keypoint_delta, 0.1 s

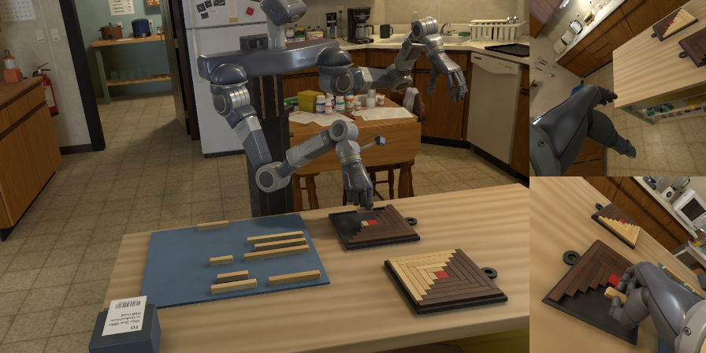R 243 650 1278, 6 100 1, 13 0 -99, 4, tips 18 33 106, 19 59 108, 6 44 66, -10 42 59, -22 40 53. L 567 412 1611, 0 100 0, -42 0 91, 96, tips 15 12 123, 21 -106 124, 4 -106 125, -13 -107 122, -28 -104 102. Base. Camera 696, -3 38 92, 100 8 0

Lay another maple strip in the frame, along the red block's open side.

R500503495500501496499501504t500502499i501496498m500500501r500499501l500500500 L501500500499500500499501500 B500500500
